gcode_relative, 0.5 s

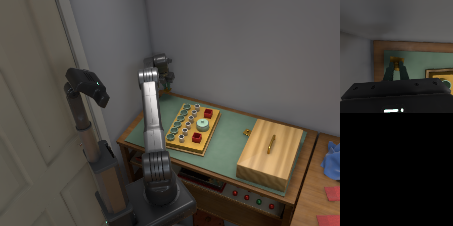R 460 676 105, 14 12 -98, 64 -77 -1, 15. Base. Camera -276 -917 1445, 31 68 -66, 87 -49 -9

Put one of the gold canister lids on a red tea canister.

G91 G1 X30.6 Y-103.6 Z28.4 A-0.2 B-0.1 C4.3 S8.7
